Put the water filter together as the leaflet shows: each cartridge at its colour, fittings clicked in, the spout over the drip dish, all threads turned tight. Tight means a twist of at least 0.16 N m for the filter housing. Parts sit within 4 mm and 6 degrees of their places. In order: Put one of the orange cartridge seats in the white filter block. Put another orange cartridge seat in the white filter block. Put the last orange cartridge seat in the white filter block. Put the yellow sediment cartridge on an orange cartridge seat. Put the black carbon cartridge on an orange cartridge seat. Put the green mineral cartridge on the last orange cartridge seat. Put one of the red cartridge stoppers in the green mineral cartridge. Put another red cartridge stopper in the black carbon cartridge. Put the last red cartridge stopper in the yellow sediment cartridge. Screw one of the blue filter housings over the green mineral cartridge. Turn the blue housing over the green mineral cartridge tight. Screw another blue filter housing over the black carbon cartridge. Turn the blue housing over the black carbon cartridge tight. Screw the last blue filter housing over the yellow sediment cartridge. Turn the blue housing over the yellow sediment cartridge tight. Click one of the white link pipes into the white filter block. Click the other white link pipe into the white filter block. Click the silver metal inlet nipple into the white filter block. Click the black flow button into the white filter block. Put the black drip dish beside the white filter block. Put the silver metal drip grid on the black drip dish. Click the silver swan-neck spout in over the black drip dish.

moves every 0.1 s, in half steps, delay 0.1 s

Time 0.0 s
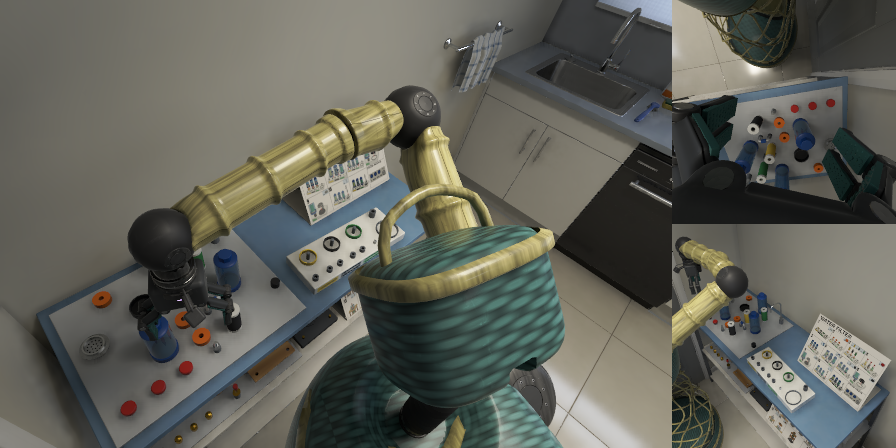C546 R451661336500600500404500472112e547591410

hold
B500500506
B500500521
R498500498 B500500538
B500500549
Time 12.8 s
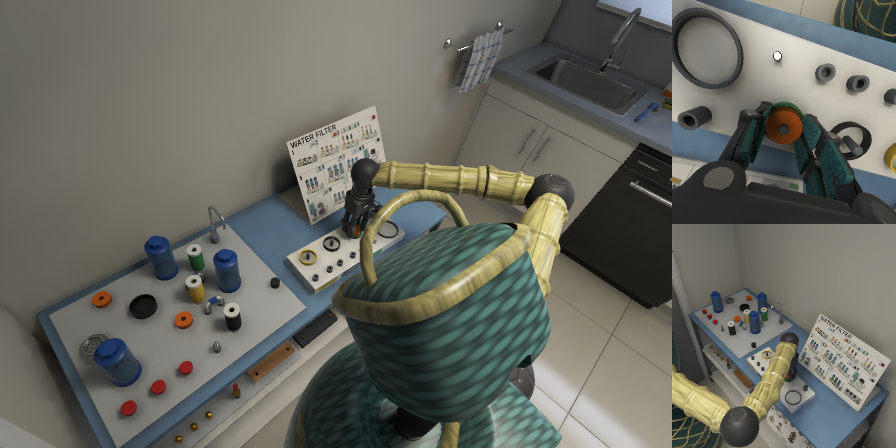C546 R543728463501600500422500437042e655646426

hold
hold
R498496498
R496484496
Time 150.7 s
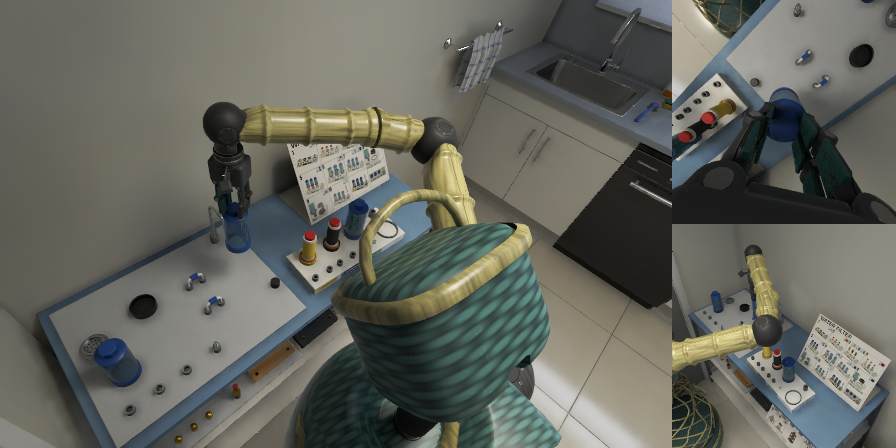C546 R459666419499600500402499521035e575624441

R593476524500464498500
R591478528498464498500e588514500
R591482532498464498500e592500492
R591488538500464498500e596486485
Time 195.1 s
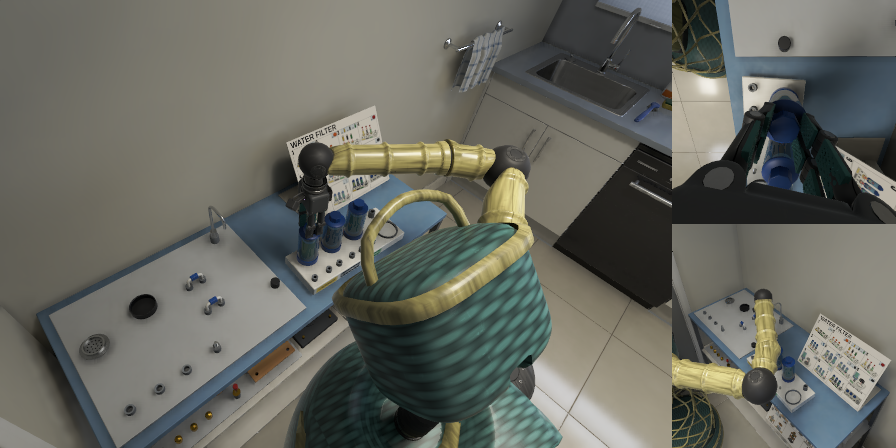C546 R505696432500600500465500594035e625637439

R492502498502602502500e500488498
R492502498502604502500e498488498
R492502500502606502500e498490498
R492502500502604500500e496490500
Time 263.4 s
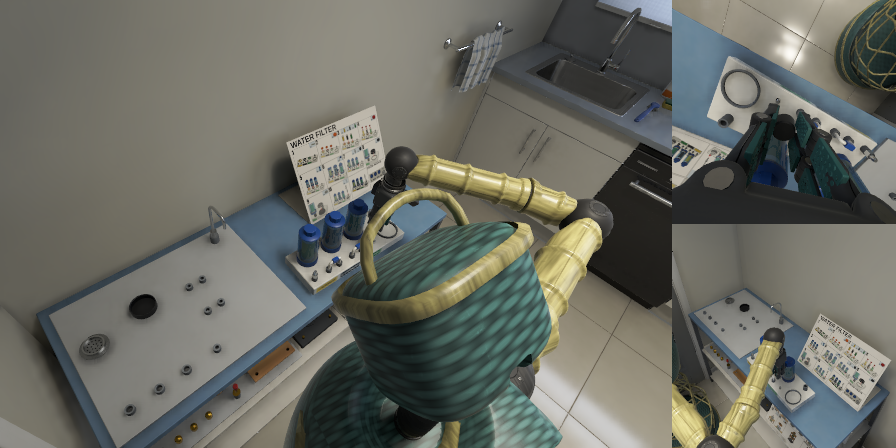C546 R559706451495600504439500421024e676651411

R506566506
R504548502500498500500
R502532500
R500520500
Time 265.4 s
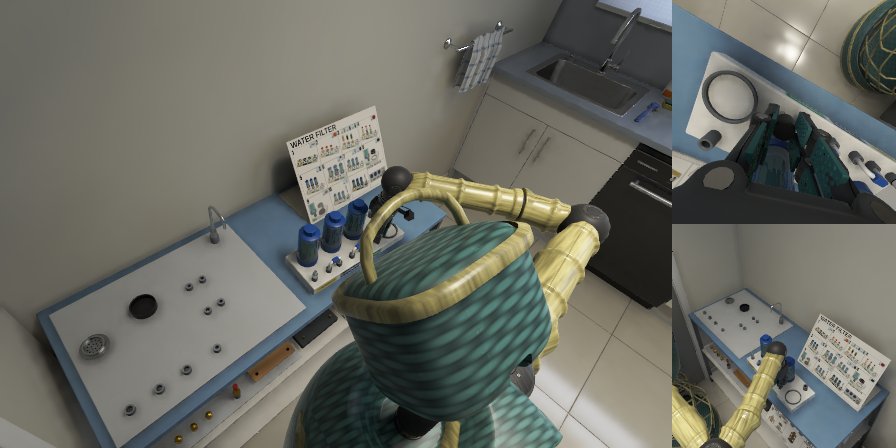C546 R560722452495600504441500419024e676655410

R500520504
R500522502
R500518500
R500512498
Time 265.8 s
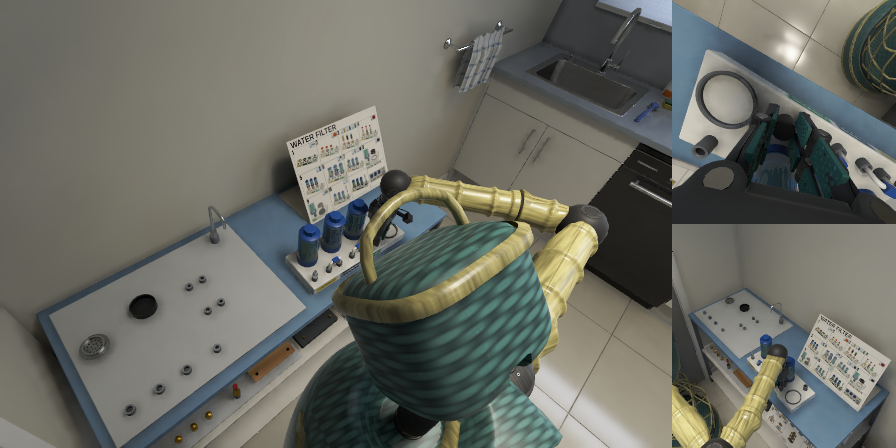C546 R560726453495600504441500419024e676656411

R498510498
hold
hold
R500508500
R502506500
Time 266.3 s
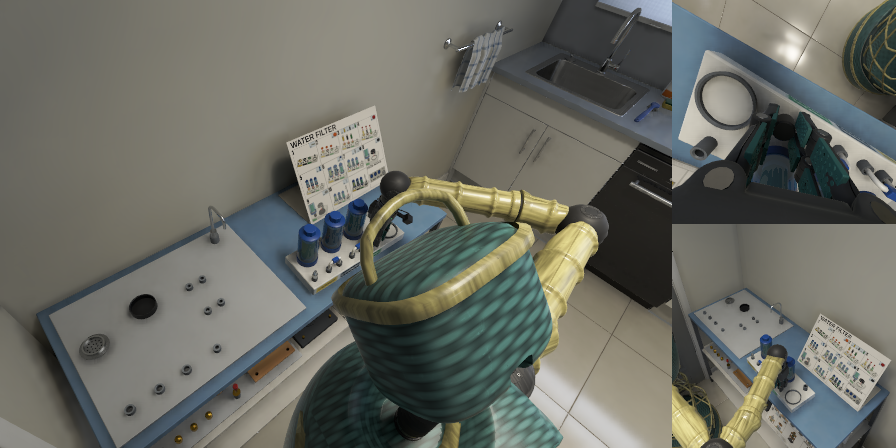C546 R560727453495600504441501419024e676656411

hold
R500502500
hold
hold
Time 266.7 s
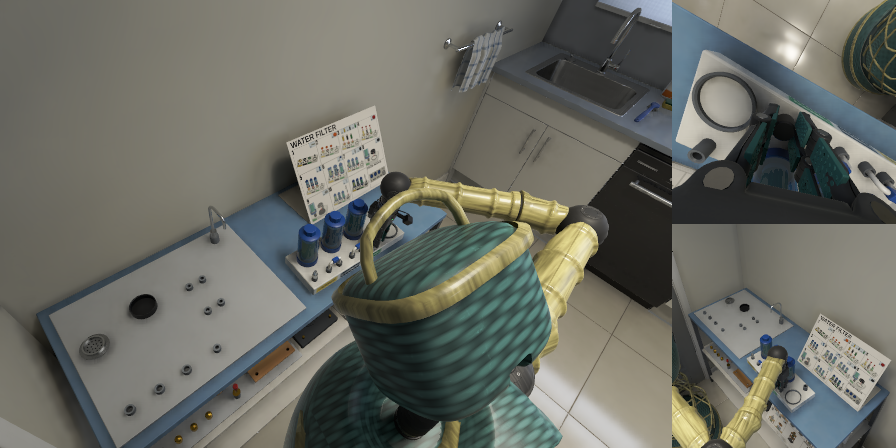C546 R560728453495600504441500419024e676657410

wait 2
R500506500
R500512500
R500512500
R500510500
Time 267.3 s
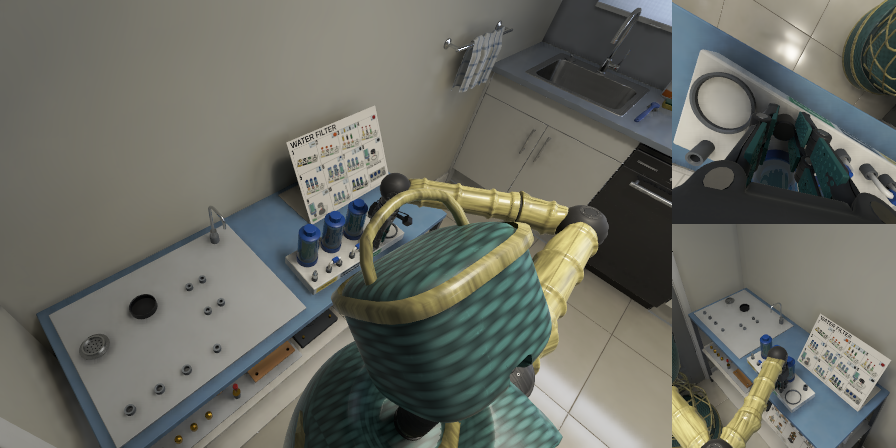C546 R560729453495600504441500419024e676657411

R500512500
R500514500
R500510500
R500506500
R500504500
hold
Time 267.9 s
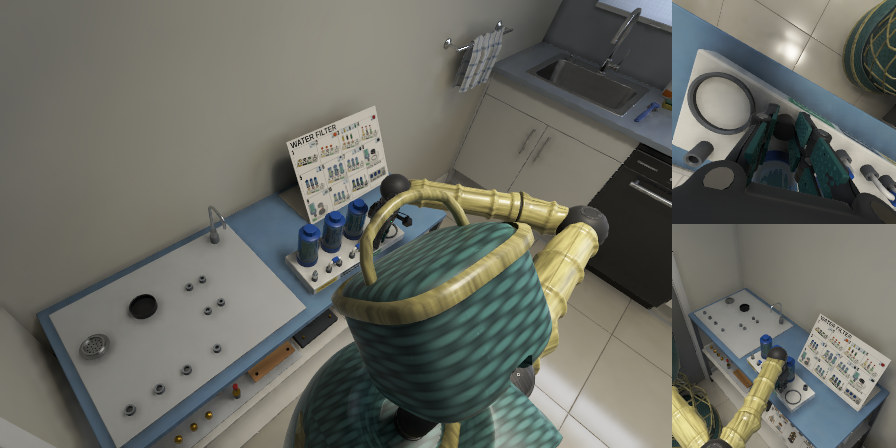C546 R560729453494600504441500419024e676657410

hold
R500500500
R500498500
R500496500
hold
hold
R500498498500500500500
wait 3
R500498500500500500517
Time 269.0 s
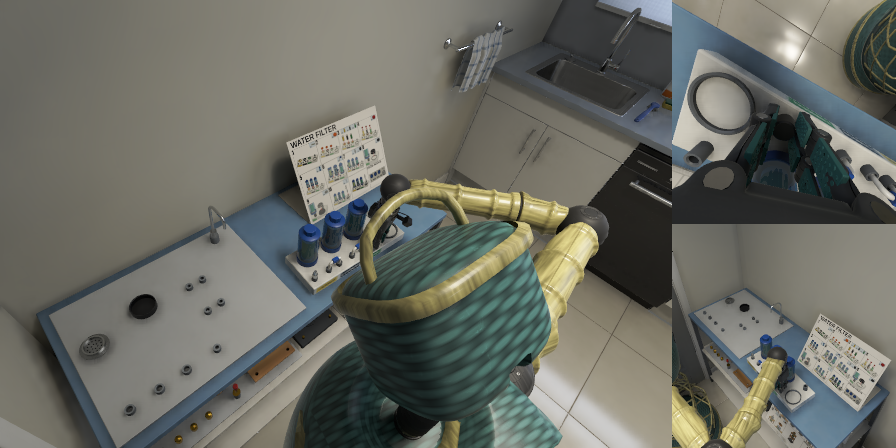C546 R560729453494600504441500419024e677657410

hold
hold
R498500498
R498494498
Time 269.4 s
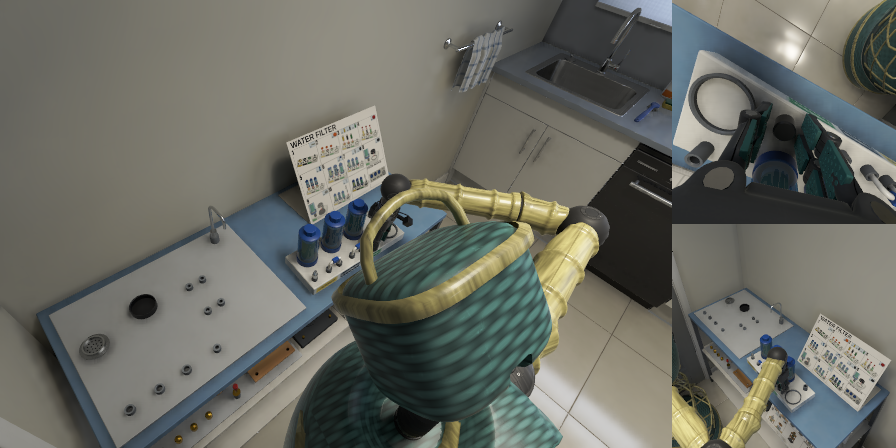C546 R560729453494600504441500420041e677657410

R498478500
R498460500500500498500
R498442498
R494426496
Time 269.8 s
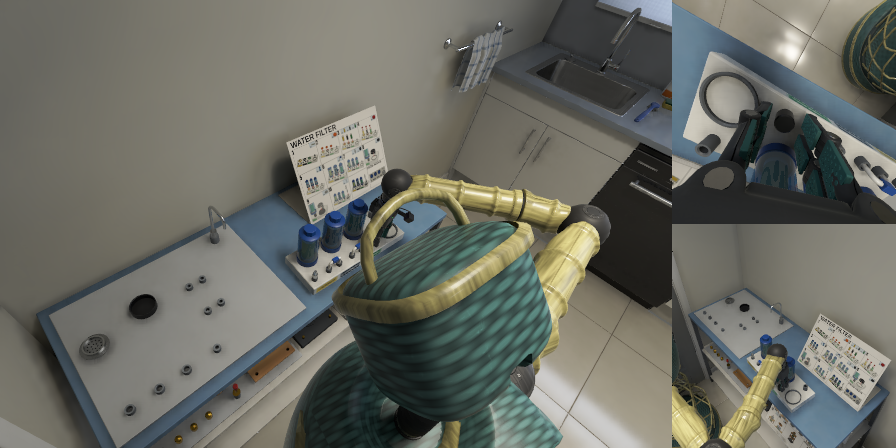C546 R560723453495600504441500419042e677656410

R488410490498502500500
R478402481498504498500
R467402473500504498500e477476519
R455412465500504498500
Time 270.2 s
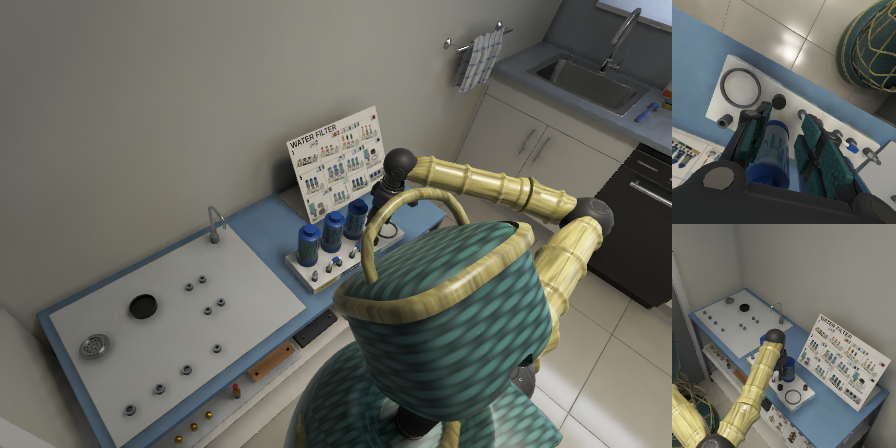C546 R557703450495600504439500421042e675650411

R443428452498504498500
R431442444498504498503
R422460438498504500500
R418478436498504500507e431474546
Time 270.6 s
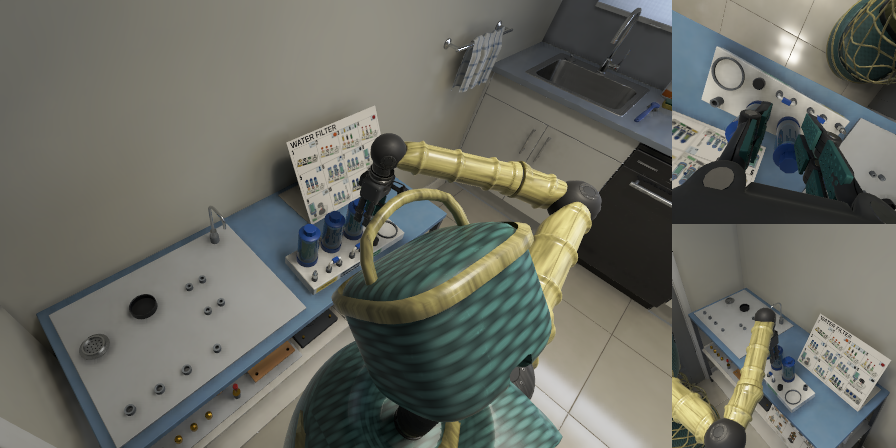C546 R544688439496600504437500423044e666643418

R414490438498504498500e421480552
R410498442498504500504
R405506445500504500500
R403510449500504500505
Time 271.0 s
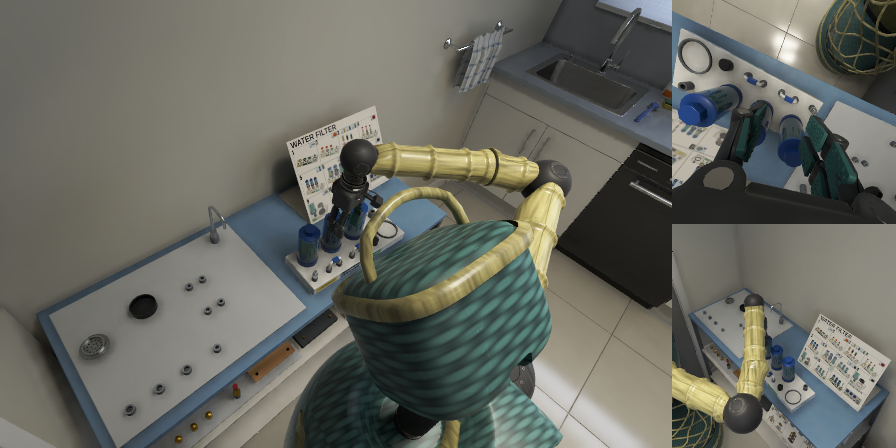C546 R527686427497600503434500425053e649638429

R403512455498504500500
R401514459498504500504e393492539
R401518463
R401522465498502502505
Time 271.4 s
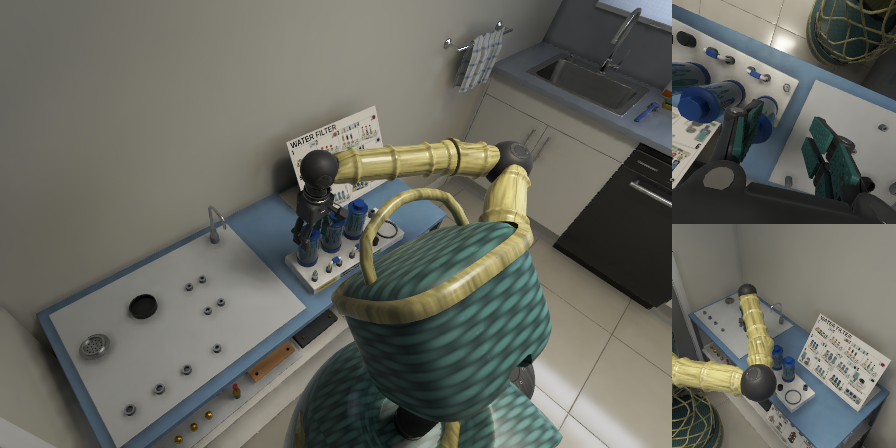C546 R503689416498600503432501427062e625633438

R401520467498504502500
R401522467500504500504e386498517
R401524469500504500500e388506513
R399526471500504502505e392512509
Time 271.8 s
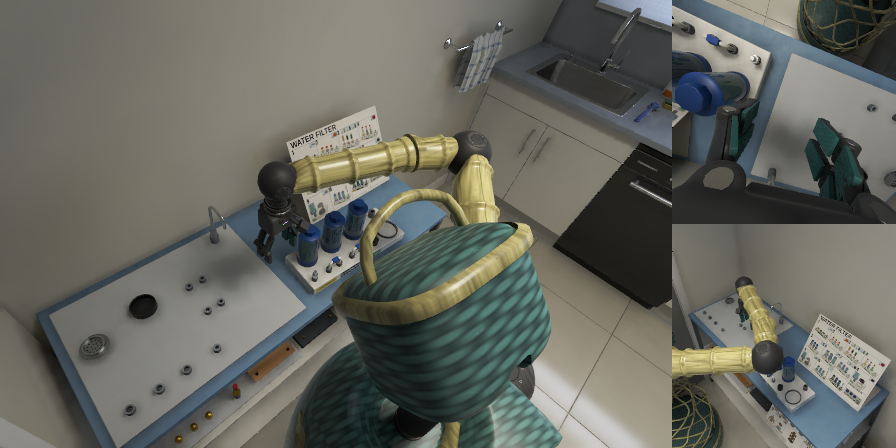C546 R481694408499600502430501429071e600632443

R399528473500504502500
R399528475500504502504
R397528475500504502500
R399528477500504500503
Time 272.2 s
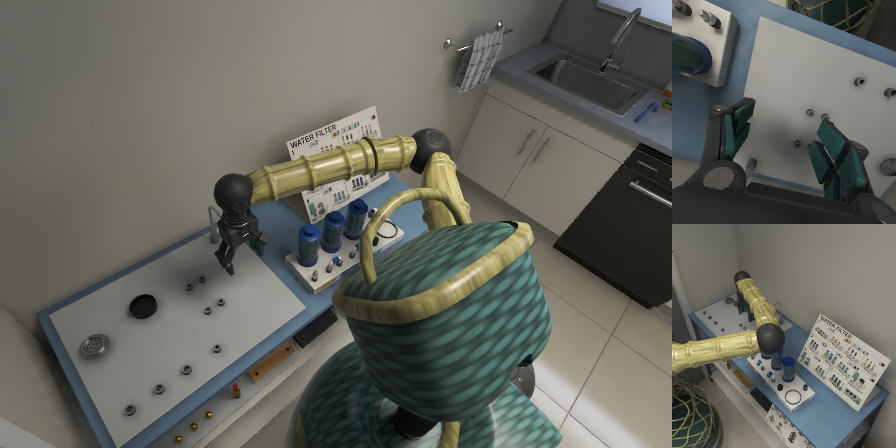C546 R458700402499600501428501431080e575633444

R399530477500504500500e398520485
R399530477500504502500e402526481
R399530477498504502500
R399528477500504502500
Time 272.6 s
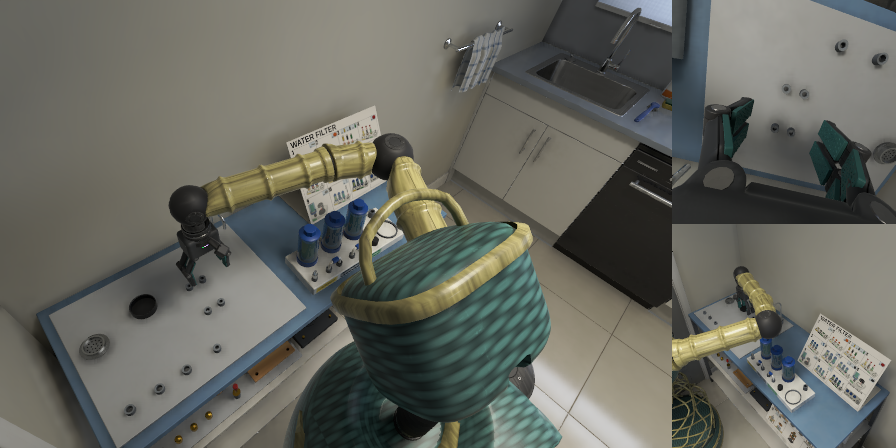C546 R436707397500600501425501433084e551637440

R399530477500504502500
R401534477500504502500
R401536477500504502500
R407536480
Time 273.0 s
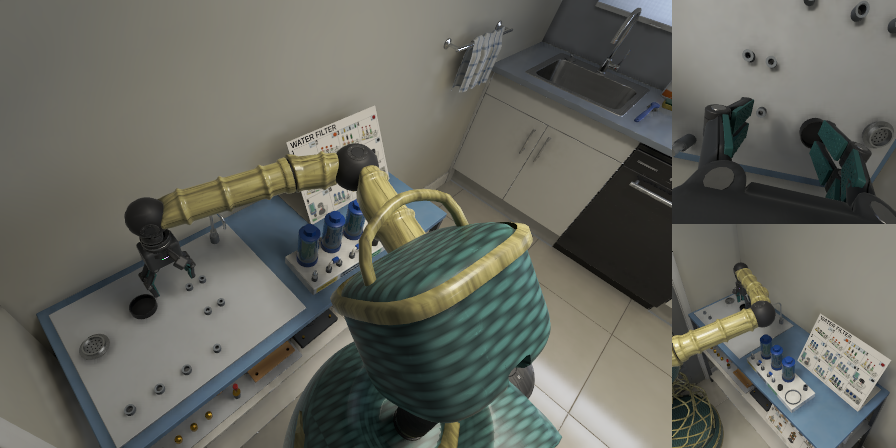C546 R414714391501600500423500436084e529641433

R418538484500502502500
R436538488500504502500e445530469
R454532493502502502500e463526477
R470526495e476524485
